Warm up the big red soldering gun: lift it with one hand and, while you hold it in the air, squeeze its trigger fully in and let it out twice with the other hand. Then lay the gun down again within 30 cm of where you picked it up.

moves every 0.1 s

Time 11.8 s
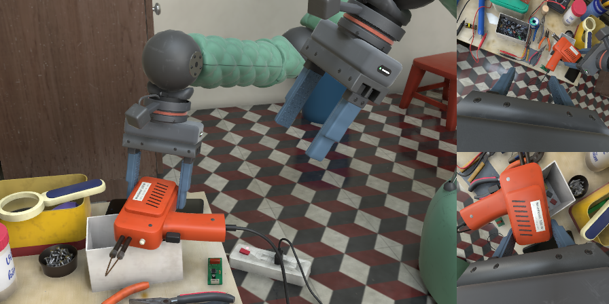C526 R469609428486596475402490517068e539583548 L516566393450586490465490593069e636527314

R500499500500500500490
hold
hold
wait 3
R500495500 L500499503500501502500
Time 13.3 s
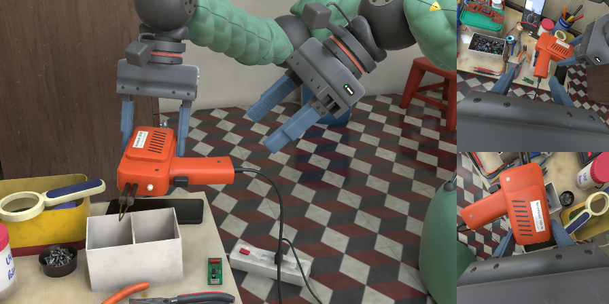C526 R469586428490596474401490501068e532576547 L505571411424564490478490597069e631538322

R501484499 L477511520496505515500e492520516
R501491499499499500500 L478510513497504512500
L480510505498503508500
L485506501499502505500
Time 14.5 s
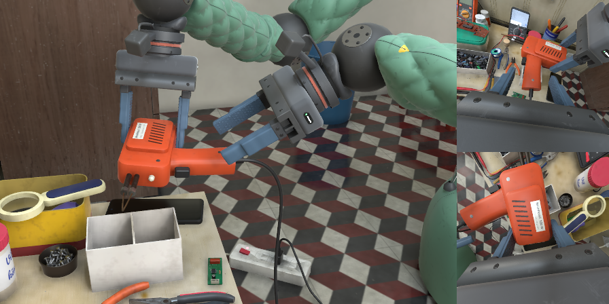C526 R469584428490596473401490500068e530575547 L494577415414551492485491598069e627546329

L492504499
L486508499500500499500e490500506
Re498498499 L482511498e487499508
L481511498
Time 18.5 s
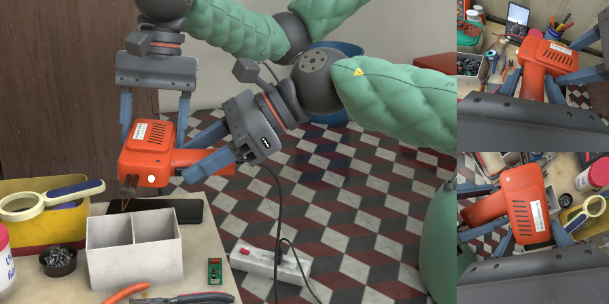C526 R469584428490596473401490500068e530575547 L481586414415552491485492598051e620548334

hold
hold
hold
hold
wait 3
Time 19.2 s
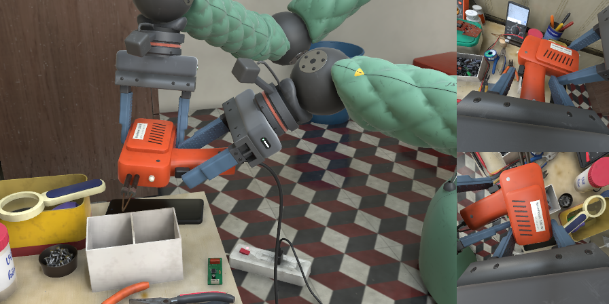C526 R469584428490596473401490500068e530575547 L481586414415552492486492599069e621547334

L504496501
L510492501
L518487501e507498493
R501496500 L526483502e511496490
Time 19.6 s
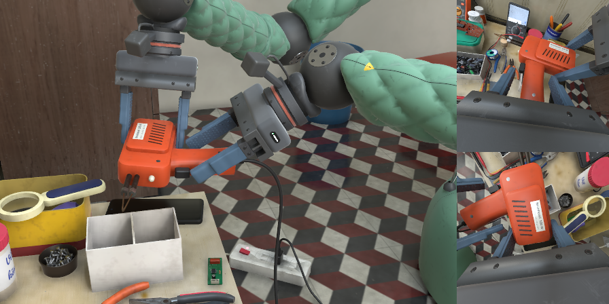C526 R469584428490596473401490500068e530575547 L484584414415552492486492599069e623547332

R501499500499501500500 L534478504e514496488
R501503500499502500500 L539475504e517495486
R501510500499504499500 L536477504e515496488
R500517500499506499500 L530481503e512496490
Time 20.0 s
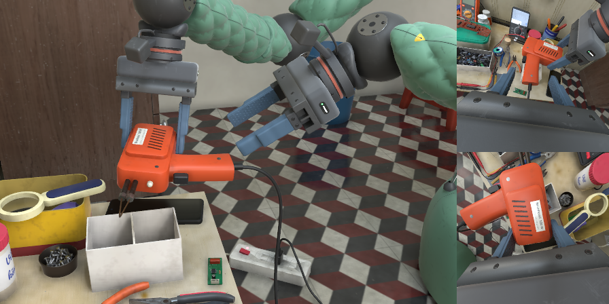C526 R469587428490596473401490503068e531576547 L501573416415552492486492599069e630544326

R500524500499507500500 L520488502e508498494
R500528500499508500500 L513492501e505499497
R501528500499507499500 L506495501
R501525500499505500500
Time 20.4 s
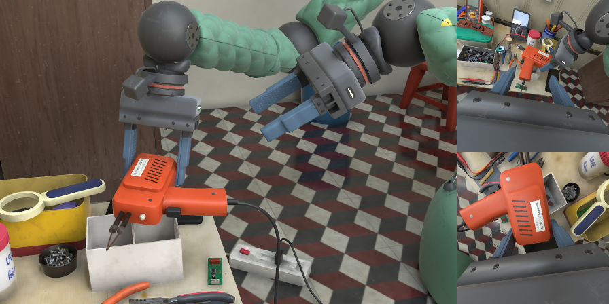C526 R468599428487596475401491513068e536581547 L507570417415552492486492599069e632543323

R501517500 L501498500
R501512500499501500500 L501498500
R501506500
R501503500
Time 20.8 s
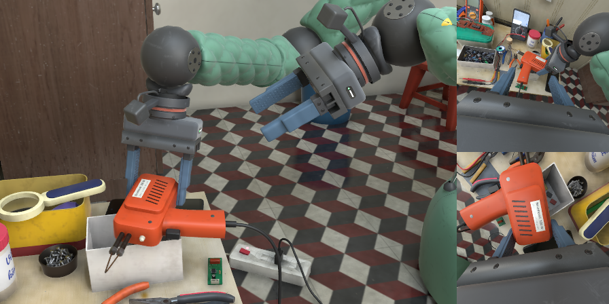C526 R469608428487596475402491517068e539583547 L507570416415552492486492599069e632543323

R501500500
hold
hold
R500498500500500500522
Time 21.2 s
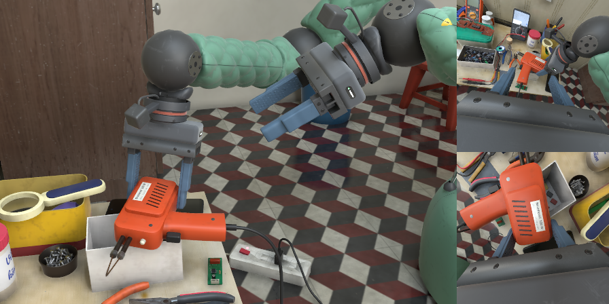C526 R469609428487596475402491517068e539584547 L507570417415552492486492599069e632543323

hold
hold
hold
R501497501
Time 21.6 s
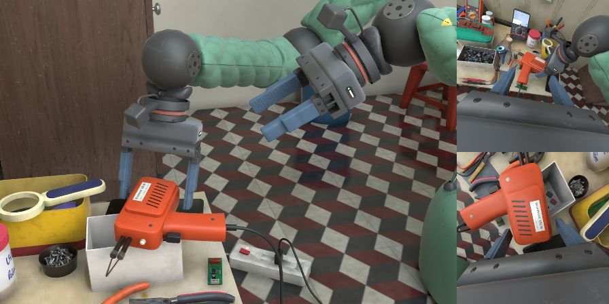C526 R468609428487596475402491517090e539584547 L507570417415552492486492599069e632543324

R502492502
R503484504e495496502
R504474506e493494504
R506464508e493492504
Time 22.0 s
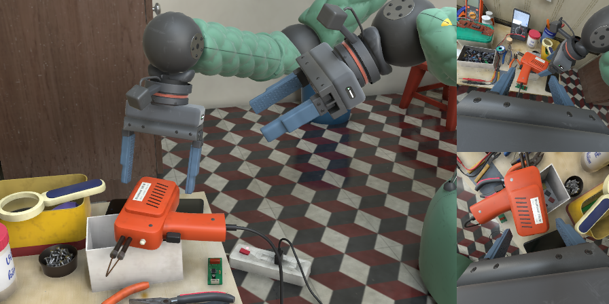C526 R470601430487596475402491517090e538582549 L507570417415552492486492599069e632543323

R507456510e491491504
R506456511e491491504
R506462510e492492502
R505471507e494493500
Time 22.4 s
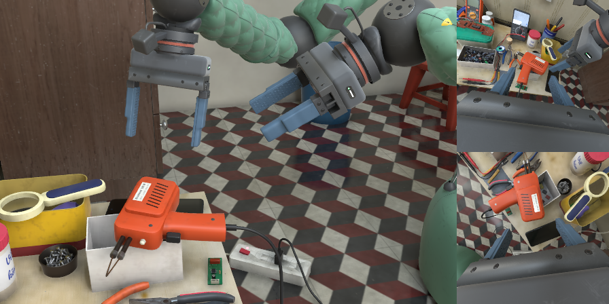C526 R472584435486596475402490517090e534578552 L507570416415552492486492599069e632543323

R503481504e495496499
R502489502
hold
hold
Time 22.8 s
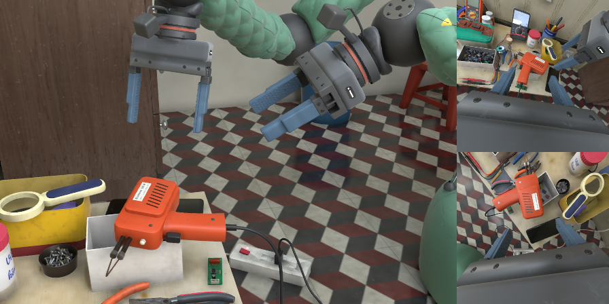C526 R473580436487596475402491517090e533577552 L506570417415552492486492599069e632543323

hold
hold
hold
hold
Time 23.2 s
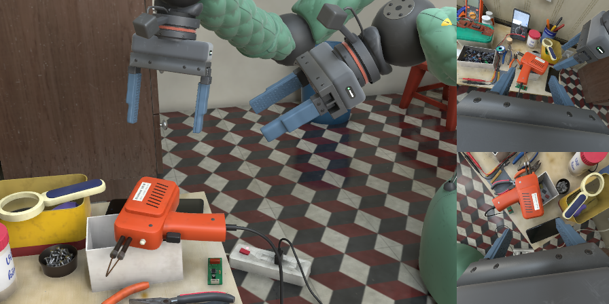C526 R473581436487596475402491517090e533577552 L507570417415552492486492599069e632543323

hold
hold
hold
hold
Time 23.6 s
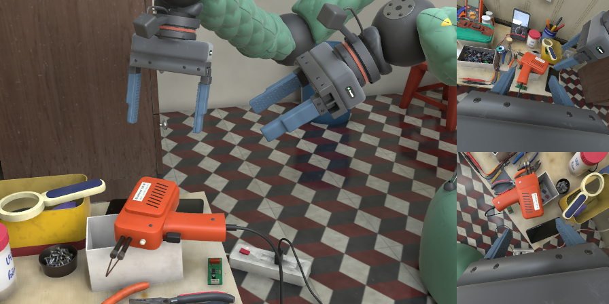C526 R473581436487596475402491517090e533577552 L507570417415552492486492599069e632543323

done
